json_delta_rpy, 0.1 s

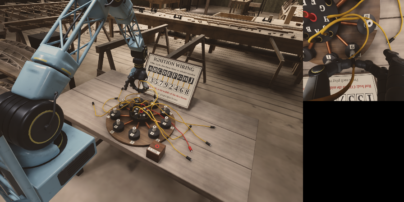R 784 77 984, 1 0 -100, 18 98 0, 7, tips 0 -17 158, 30 95 176, 0 14 160, -30 99 175. Base. Camera -121 -454 1621, 75 35 -56, 46 -88 6

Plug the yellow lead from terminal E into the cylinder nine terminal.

{"arm": {"position": {"x": -1.1, "y": -0.4, "z": -2.2}, "rotation": {"roll": 0.8, "pitch": 0.0, "yaw": 0.0}, "grip": 0.00}}
